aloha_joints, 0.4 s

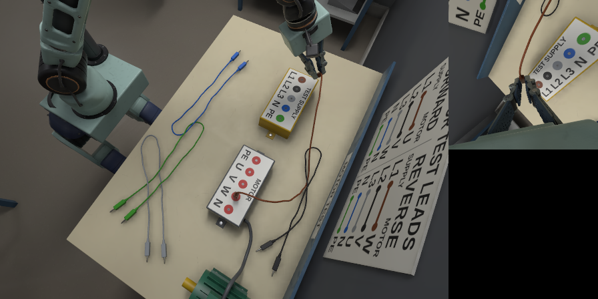R joints -40 32 -11 80 4 42 69, 607 357 127, 40 19 -90, -54 -74 -40, 11. Torso joints 233. Base. Camera 631 -142 700, -21 28 -94, 86 50 -5
[-0.703, 0.561, -0.186, 1.396, 0.065, 0.740, 1.206, 0.08, 0.233, 0.000, 0.000, 0.000]

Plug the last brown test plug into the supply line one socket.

[-0.998, 0.465, -0.326, 1.586, -0.360, 0.645, 1.190, 0.00, 0.233, 0.000, 0.000, 0.000]
